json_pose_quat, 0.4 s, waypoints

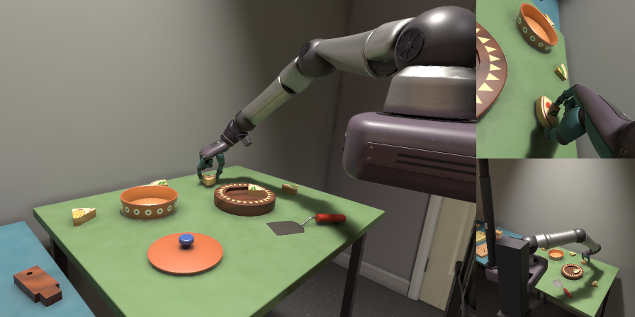R 680 -266 33, 18 -11 -98, 59 81 1, 29, tips 15 16 124, 15 76 125, 6 44 64, -10 41 57, -22 41 52. Base. Camera 64 567 354, 50 -83 -24, -85 -53 7
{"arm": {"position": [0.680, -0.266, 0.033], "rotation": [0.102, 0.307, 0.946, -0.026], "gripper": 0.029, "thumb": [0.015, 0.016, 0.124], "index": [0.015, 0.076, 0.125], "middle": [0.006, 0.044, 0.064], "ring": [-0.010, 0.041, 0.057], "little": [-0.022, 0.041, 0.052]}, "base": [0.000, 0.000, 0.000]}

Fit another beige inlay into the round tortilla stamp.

{"arm": {"position": [0.658, -0.255, 0.089], "rotation": [0.096, 0.470, 0.876, -0.043], "gripper": 0.014, "thumb": [0.016, 0.031, 0.122], "index": [0.017, 0.061, 0.123], "middle": [0.006, 0.045, 0.063], "ring": [-0.010, 0.043, 0.056], "little": [-0.021, 0.041, 0.052]}}
